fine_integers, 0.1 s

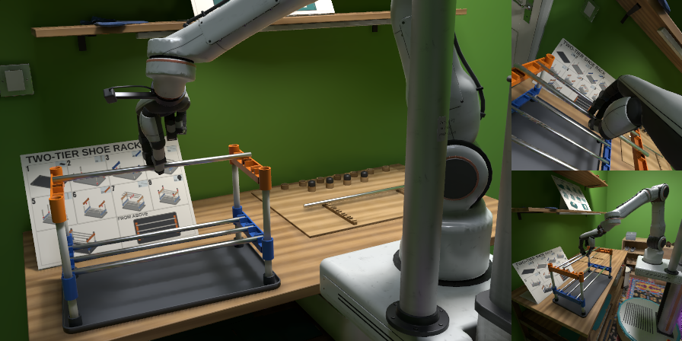R 511 397 292, 17 -4 -98, 98 -4 17, 6, tips 21 52 176, 33 80 178, 8 79 177, -14 61 79, -31 60 72. Base. Camera -599 631 602, 88 -37 -29, -40 -92 -4
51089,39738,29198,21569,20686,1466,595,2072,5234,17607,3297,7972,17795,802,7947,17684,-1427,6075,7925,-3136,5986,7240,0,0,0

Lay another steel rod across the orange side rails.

51139,39846,27947,21545,20680,1435,0,2212,7443,16810,3158,6877,17368,780,6907,17217,-1475,6051,7927,-3082,5979,7251,5,13,0
